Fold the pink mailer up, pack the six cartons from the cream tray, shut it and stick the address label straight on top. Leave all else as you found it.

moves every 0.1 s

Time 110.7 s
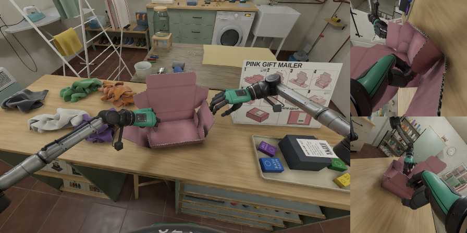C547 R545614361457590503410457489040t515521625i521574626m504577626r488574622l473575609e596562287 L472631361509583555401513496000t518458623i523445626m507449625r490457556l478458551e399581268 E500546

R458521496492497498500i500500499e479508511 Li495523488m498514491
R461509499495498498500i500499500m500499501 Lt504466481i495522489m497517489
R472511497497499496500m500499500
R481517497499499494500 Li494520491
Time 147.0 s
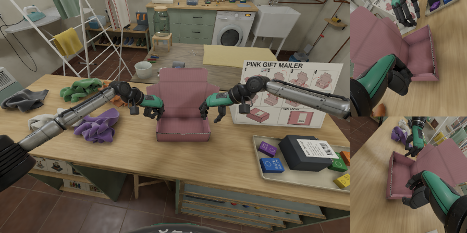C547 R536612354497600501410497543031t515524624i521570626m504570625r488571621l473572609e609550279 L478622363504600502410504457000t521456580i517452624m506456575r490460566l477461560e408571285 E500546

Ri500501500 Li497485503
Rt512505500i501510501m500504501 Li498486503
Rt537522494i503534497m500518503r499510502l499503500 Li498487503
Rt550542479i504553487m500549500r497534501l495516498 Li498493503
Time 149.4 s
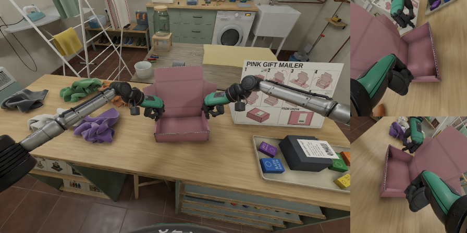C547 R536617361497600501409497542000t521544581i517547624m506544574r490541566l477539560e604553283 L478623363503600502410504456000t521456580i519463619m506456575r490460566l477461560e408571284 E500546

R500515512
R500515503
R499515499e498504501
R499513500i500499500e498502501 Li499498502
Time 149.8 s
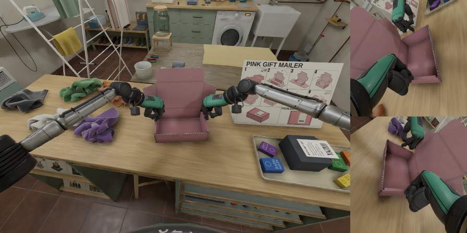C547 R536622364496600502409496542000t521544581i518544623m506544574r490541566l477539560e601555285 L478623363503600502410504457000t521456580i519463619m506456575r490460566l477461560e408571285 E500546

Li499497502
Ri499503501
Ri499506502 Li500500499
R501510499i499505502 Li500499500
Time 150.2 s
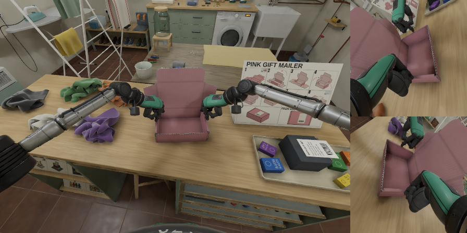C547 R536622364496600502409496542000t521544580i518543623m506544574r490541566l477539560e601555286 L478623363503600502410504457000t521458581i519461621m506456575r490460566l477461560e408571285 E500546

Ri498508503 Li499499500
R500504500 Li499497501
R499497500i499507502 Li498495502
R495494502i499507502
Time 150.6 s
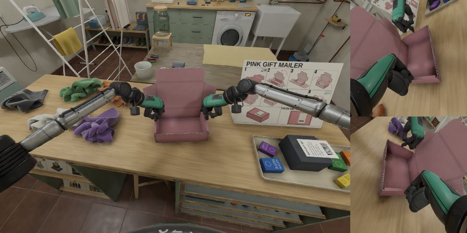C547 R536621363497600501409497542000t521544580i518546624m506544574r490541566l477539560e601555285 L478623362503600502410503457000t521456581i519464619m506456575r490460566l477461560e408571285 E500546

R490493505i499507502 Li498493503
R491500504i499504501 Li497492504
R496507502i499502501 Li497491504
R499511501i500501500 Li497491504
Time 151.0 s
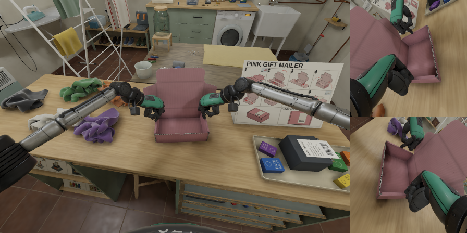C547 R533622365497600501409497542000t521544581i517548625m506544574r490541566l477539560e599555287 L478623362503600502410504457000t521456580i519462620m506456575r490460566l477461560e408571285 E500546

R500512501i500501500
R500510501i500499500 Li497490504
Ri499502501
Li497490504
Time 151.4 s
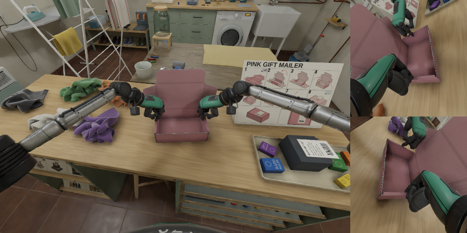C547 R533624365497600501409497542000t521544581i517551626m506544574r490541566l477539560e598556287 L478623362503600502410504457000t521456580i519462620m506456575r490460566l477461560e408571285 E500546

Ri500498499 Li497490505
Ri501495499
R501498501i501494498
R501492501 Li497490504
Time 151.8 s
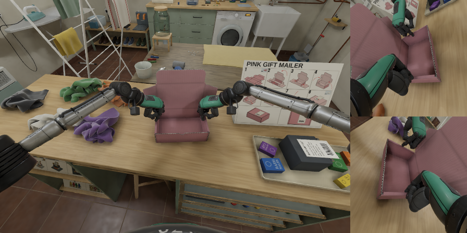C547 R533624364497600501409497542000t521544581i517550625m506544574r490541566l477539560e599556287 L478623362503600501410504457000t521456580i519462621m506456575r490460566l477461560e408571285 E500546

R502488501
R504488502
R504495501i501496499 Li497488504
R502503501i500501500 Li496487505
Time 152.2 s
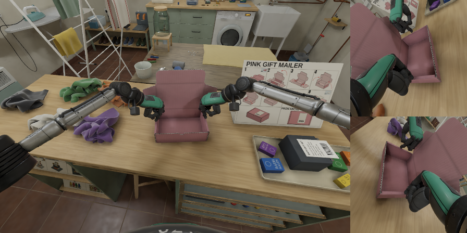C547 R534620365497600502409496542000t521544581i518546624m506544574r490541566l477539560e600555286 L478623362503600501410503457000t521456580i519461620m506456575r490460566l477461560e408571285 E500546

R500510501 Li496486505
R497512501
R497512500i499504502 Li496487505
Ri499506502
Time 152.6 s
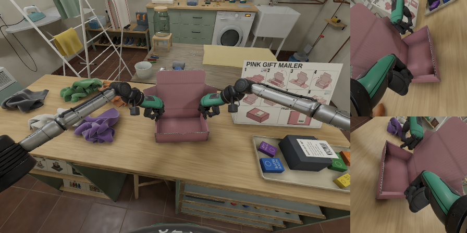C547 R534622365496600502409496542000t521544580i518543623m506544574r490541566l477539560e599556287 L478623363503600502410504457000t521456580i519460621m506456575r490460566l477461560e408571285 E500546

R500511500499500500500
Ri499508503 Li497489504
R501511499 Li497489504
Ri498509503 Li497490504
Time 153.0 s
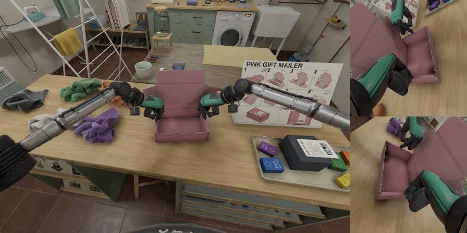C547 R533622365496600502409495542000t521544580i518543623m506544574r490541566l477539560e599556287 L478623363503600502410504457000t521456580i519460620m506456575r490460566l477461560e408571285 E500546

R500506499i498510503 L500504501499499499500
R499494499498499499500e501493502 L499491501498497497500
R494484498497497499500i498510503e500489504 L497482500497493493500i497492504
R483479495496495500500i499507502e495490508 L494479499495489490500i499500501
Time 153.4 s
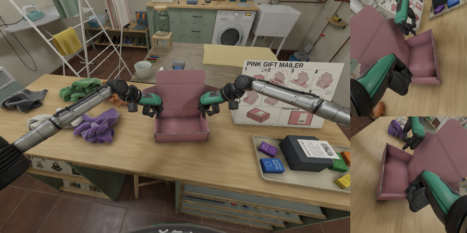C547 R532618363497600499408497540000t521544581i517550625m506544574r490541566l477539560e599554286 L477619361509600499413507451000t521456580i517450625m506456575r490460566l477461560e406571283 E500546

R474485488495493499500i500501500 L490486493493487488500i500503499
R468493484496493499500i500498499 L487489490493486487500i500501500
R468499484496494499500i500498499 L483490488493486486500
R469506484496495500500i500502501 L480491486493486486500e475498475
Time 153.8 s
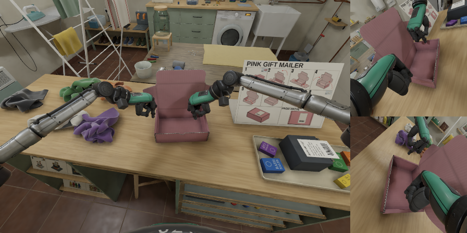C547 R520616358498600493405501532000t521544580i518546624m506544574r490541566l477539560e595553290 L473614358528596493427517434000t521456580i517452625m506456575r490460566l477461560e399571276 E500546

R471511485496495500500i500502501 L478493483493486487500
R473517486496495500500 L475493480493486487500
R477522487496494499500 L471493476492486487500
R483528489497495499500e483511505 L467494473492486487500
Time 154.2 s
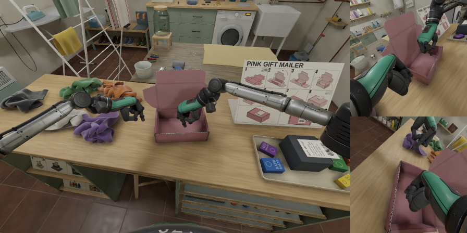C547 R510623352500599487403503524000t521544581i518548625m506544574r490541566l477539560e589556293 L463610349545589492445521419000t521456580i517452625m506456575r490460566l477461560e388569264 E500546

R490527491497496500500e486510503 L470496475494488488500
R496516496 L482498485496493493500
R500505499 L495499495
hold
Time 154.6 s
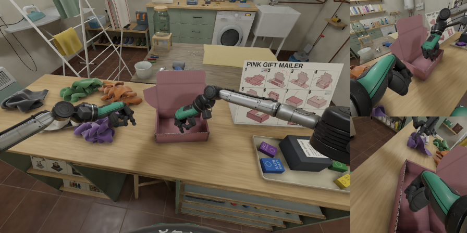C547 R508629351500599485402503522000t521544581i518548625m506544574r490541566l477539560e585559294 L457610344554584492454521414000t521456580i517452625m506456575r490460566l477461560e381565254 E500546

hold
hold
hold
L499500499
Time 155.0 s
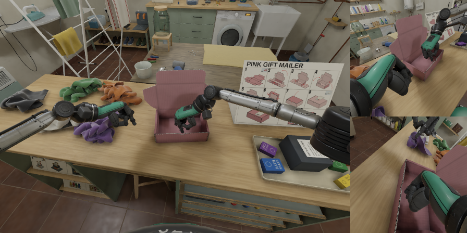C547 R508629351500599486403503522000t521544581i518548625m506544574r490541566l477539560e585559294 L457610344553584492454521414000t521456580i517452625m506456575r490460566l477461560e381565254 E500546

R499499499 L499500499
hold
R500499499
hold
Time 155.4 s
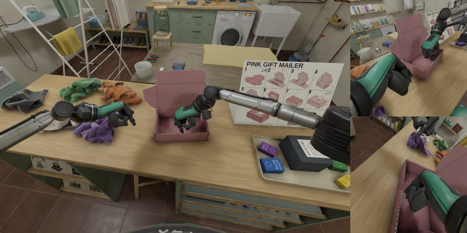C547 R508629350500599485403503522000t521544581i518548625m506544574r490541566l477539560e585559294 L457610344553584492454521414000t521456580i517452625m506456575r490460566l477461560e381565254 E500546

hold
R500500492
R500500484
R501500479
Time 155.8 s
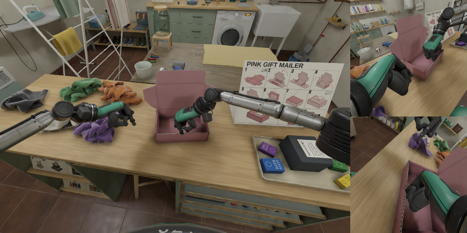C547 R508629346500599486403503522000t521544581i517548625m506544574r490541566l477539560e587559293 L457610344553584492454521414000t521456580i517452625m506456575r490460566l477461560e381565254 E500546

R502499479 L500500499
R502500480
R501500480
R501500480
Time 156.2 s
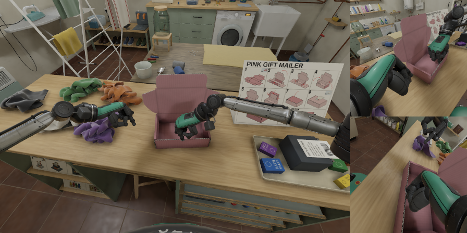C547 R509629338500599486403503522000t521544581i517548625m506544574r490541566l477539560e593558290 L457610344553584492454521414000t521456580i517452625m506456575r490460566l477461560e381565254 E500546

R501499481500501500500
R500500487
hold
hold
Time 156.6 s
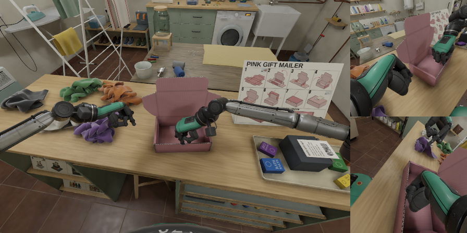C547 R509629334500599486403503523000t521544581i517548625m506544574r490541566l477539560e596558288 L457610344553584492454521414000t521456580i517452625m506456575r490460566l477461560e381565254 E500546

hold
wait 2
R501500500
hold
hold
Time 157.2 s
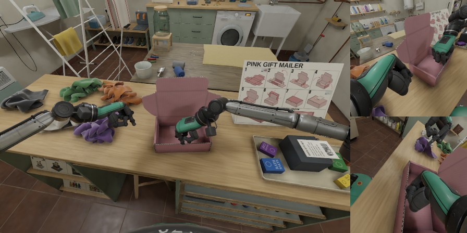C547 R509629334500599486403503523000t521544581i517548625m506544574r490541566l477539560e596558288 L457610344553584492454521414000t521456580i517452625m506456575r490460566l477461560e381565254 E500546

hold
R497500510499507499500e496496505 L493498509498496496500
R494501519499514499500 L486497519496492492500
R491502524499519499500 L483498526495490490500
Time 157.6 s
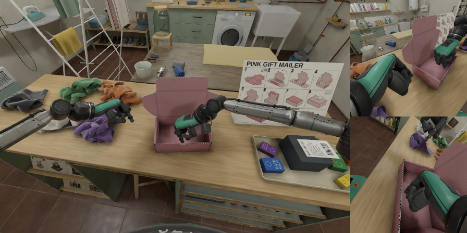C547 R507629339499599485406504534000t521544581i517548625m506544574r490541566l477539560e594557289 L453609349559580493461521410000t521456580i517452625m506456575r490460566l477461560e381566254 E500546

R491505522500519499500 L486499527495490491500
R490507519500519498500 L491498529495490491500
R491510516500518498500 L494498530495490491500
R492513511500514499500 L498499532495490490500
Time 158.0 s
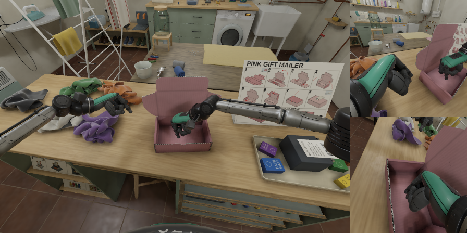C547 R504632346497599484418507557000t521544581i517548625m506544574r490541566l477539560e590557292 L450608360570571496476518405000t521456580i517452625m506456575r490460566l477461560e386570259 E500546

R495518507500509499500 L501500534495489490500
R497520503 L505501535495489491500e518508522
R499520501500502500500 L508501534496490492500e518505522
R500513500 L506500523497493495500
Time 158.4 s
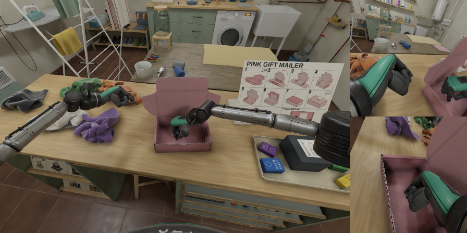C547 R502639348496599485422506562000t521544580i518545623m506544574r490541566l477539560e586561293 L453608374579561502491514401000t521456580i517452625m506456575r490460566l477461560e393574267 E500546

R502509498 L503500509499497498500
R503508497i499504501
Ri499505502
hold
Ri499503501
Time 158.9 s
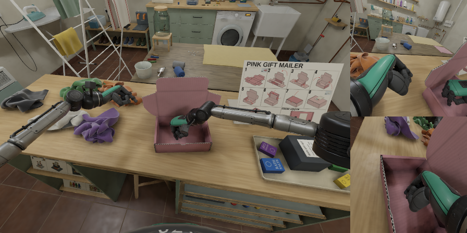C547 R502639348496599485422506562000t521544581i518545623m506544574r490541566l477539560e586561293 L453608375579561503493514401000t521456580i517452625m506456575r490460566l477461560e395574269 E500546

Ri499504501
L501501502
Ri499504502
Ri499506502 L501500502
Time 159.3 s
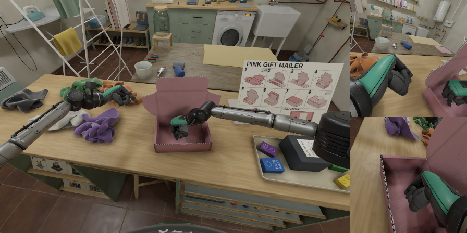C547 R502639348495599485422506562000t521544581i518545623m506544574r490541566l477539560e586561293 L453608375579561503493514401000t521456580i517452625m506456575r490460566l477461560e395574269 E500546

hold
Ri499505502
Ri498507503
L509500501
L524500501500501500500
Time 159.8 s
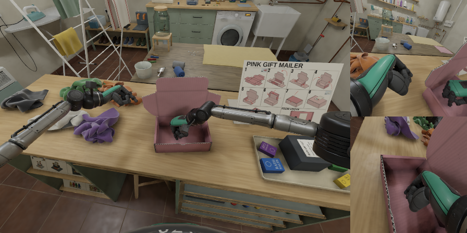C547 R502639348496599485422506562000t521544580i518545624m506544574r490541566l477539560e586561293 L454608376579561503493514401000t521456580i517452625m506456575r490460566l477461560e395574270 E500546

Ri498509502 L535500498500502500500
L538500492500503500500
L528500485
L515501477
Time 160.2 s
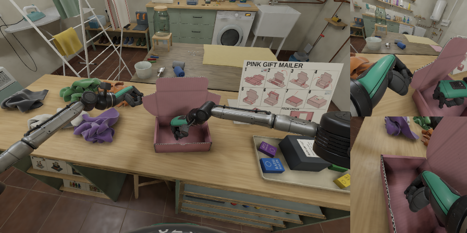C547 R502639348495599485422506562000t521544580i518545624m506544574r490541566l477539560e586561293 L467608372579561500490514402000t521456580i517452625m506456575r490460566l477461560e397575270 E500546

L504502472
L504504470
L506505473503500502500
Ri498510503 L510505476508499505500i500502499e485490487
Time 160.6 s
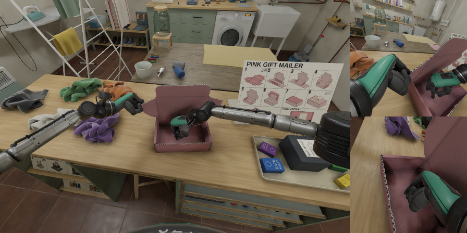C547 R502639348496599485422506562000t521544580i518545623m506544574r490541566l477539560e586561293 L469609362579562502490516402000t521456580i517449626m506456575r490460566l477461560e390574263 E500546

L515504480512499508500e487489491
Ri498511503 L518501485513498509500i500503499e496500492
Ri498512503 L521498490514498509500i501504499e508520487
L523496495516497509500e521537482
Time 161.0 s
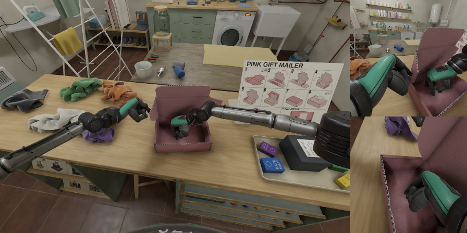C547 R502639348496599485422506562000t521544580i518545623m506544574r490541566l477539560e586561293 L474610356570569515490531406000t521456580i516448626m506456575r490460566l477461560e388574258 E500546

L525496500517495510500i501504499e531545480
L525496505517494510500i501505498e539545482
Ri497513503 L520497509514494508500e537536488
L502499508503498501500i500502499
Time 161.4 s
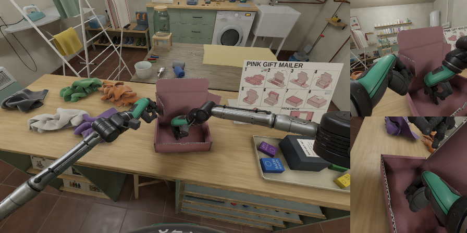C547 R502639348496599485422506562000t521544580i518545624m506544574r490541566l477539560e586561293 L483608357560572535490550414000t521456580i518456623m506456575r490460566l477461560e401590252 E500546

L484501505491502494500i500499501
Ri497514503 L472502505484505491500i499498501
L469502507483505491500i499497501
L469502510485504492500
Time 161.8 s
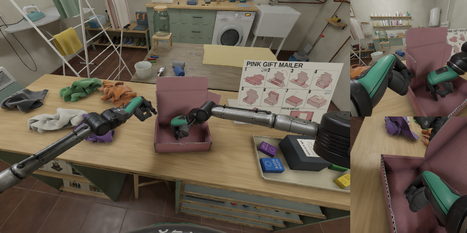C547 R502639348496599485422506562000t521544580i518546624m506544574r490541566l477539560e586561293 L475608358568570520490537407000t521456580i518455623m506456575r490460566l477461560e390576259 E500546

L472501511488503493500i499497501e483465515
Ri497515504 L475501510490502494500i500499501e495488505
L485500506493502495500i500499501
Ri497516504
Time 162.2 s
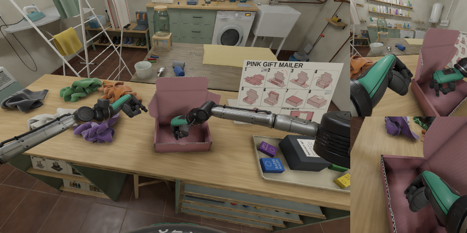C547 R502638348496599485422506562000t521544581i517546624m506544574r490541566l477539560e586561293 L466608361574566509490525404000t521456580i517453624m506456575r490460566l477461560e386568262 E500546

L499500502
Ri497516504
hold
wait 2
R502509499
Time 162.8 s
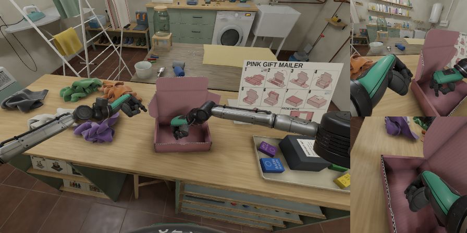C547 R502638348496599485422506562000t521544581i517547624m506544574r490541566l477539560e586561293 L465608361575566508490524404000t521456580i517453624m506456575r490460566l477461560e386568262 E500546

hold
L500501502
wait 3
R503495499500500500500i497516504e504494501 L501500478
R504481498500501501500 L502499456
R506464498500504504500i497515502 L507499445499502503500
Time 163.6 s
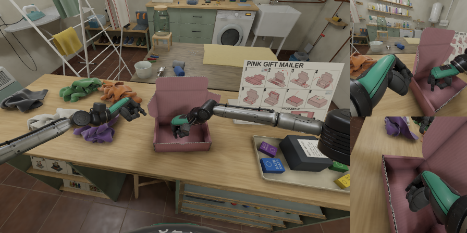C547 R503636347495599485422506563000t521544581i515560628m506544574r490541566l477539560e588558292 L466608352575566508490524403000t521456580i517452624m506456575r490460566l477461560e382564256 E500546

R510456494499506507500i501495499 L516497450500506505500
R519455492499508509500i502489498 L530496462501510510500
R527461490499509510500i502488497 L540498475501512514500
R535467490499509511500 L546499489501513516500
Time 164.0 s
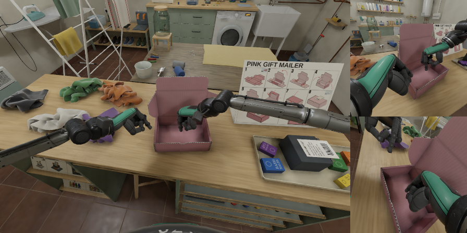C547 R509619345483597486429498570000t521544581i517552626m506544574r490541566l477539560e601553286 L475608337566575501476522405000t521456580i517452624m506456575r490460566l477461560e380561255 E500546

R541473491498509511500e539486465 L547501498501513516500
R546479492498509511500e536488461 L546503504501514516500
R548484495499510511500e531489461 L544506509501514516500
R549489500499510511500 L541510514502514516500
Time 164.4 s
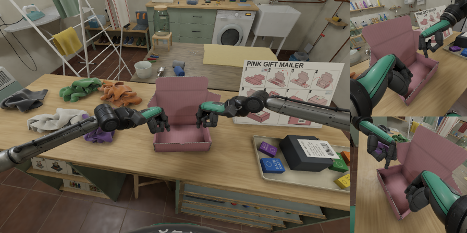C547 R526609342466593488440488579000t521544581i517548625m506544574r490541566l477539560e615548271 L493610337548587491455516412000t521456580i517452624m506456575r490460566l477461560e391570268 E500546

R549493505498510511500 L538515517502513516500
R549495512498510511500 L534521519502513516500
R546497518499510512500 L529527519502513516500
R541499527499511512500 L523535518502513516500
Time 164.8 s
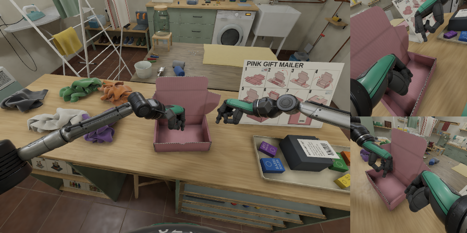C547 R544606346451587493454481587000t521544581i517548625m506544574r490541566l477539560e621547260 L506618344525596486437505423000t521456580i517452624m506456575r490460566l477461560e408572284 E500546

R534500534499511513500 L517541515502513516500
R524501540499511513500 L510543509501510513500
R515502543499511513500 L505540505501507509500
R505502546499512512500e482519523 L501535502
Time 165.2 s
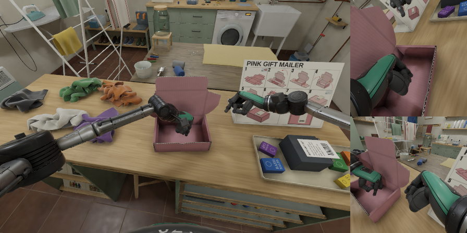C547 R554606361436577500471476593000t521544581i517548625m506544574r490541566l477539560e618554262 L510634348505599484426493433000t521456580i517452624m506456575r490460566l477461560e422574290 E500546

R498502544499511511500 L500527500501501501500
R495501529500508507500 L499516499501500500500
Li500499500
L497509497
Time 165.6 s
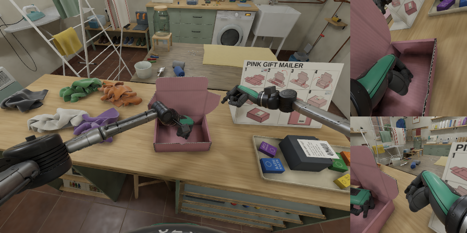C547 R554607373428569506484474595000t521544581i517548625m506544574r490541566l477539560e612559269 L511640349505599486425494434000t521456580i518456623m506456575r490460566l477461560e425576290 E500546

R500500500500500500500 Li499497501
R499500501
R499500501 Li499496502
Li499496502
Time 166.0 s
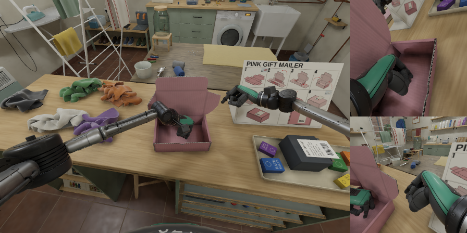C547 R554607373428569506484474595000t521544581i517548625m506544574r490541566l477539560e612559269 L511640349505599486425494434000t521456580i518456623m506456575r490460566l477461560e425576290 E500546

hold
R498500501499500500500 Li499493502
R491500505496499502500 Li498492502
R482500509492499505500
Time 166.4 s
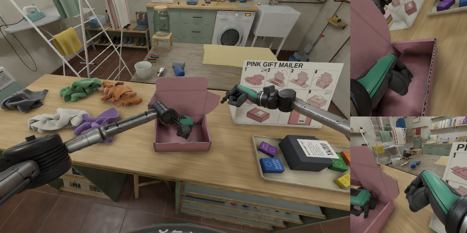C547 R553607374427569505484476596000t521544581i517548625m506544574r490541566l477539560e611559271 L511640349505599486425494434000t521456580i518455623m506456575r490460566l477461560e425576290 E500546

R475501507490499506500
R475501500491499505500 Li498492503
R484501489494499503500 Li498493503
R495500480 Li498491503
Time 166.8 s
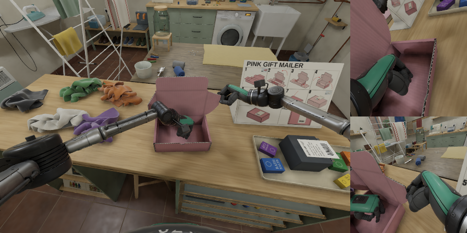C547 R544607373423563496483486598000t521544581i517548625m506544574r490541566l477539560e609559274 L511640349505599486425494434000t521456580i518455623m506456575r490460566l477461560e425576290 E500546

R501502474 Li499493502
R501504473501500500500i500498500 Li499495502
R497505475504500500500i500498500 Li499494502
R492506477508500500500i500498499 Li499494502
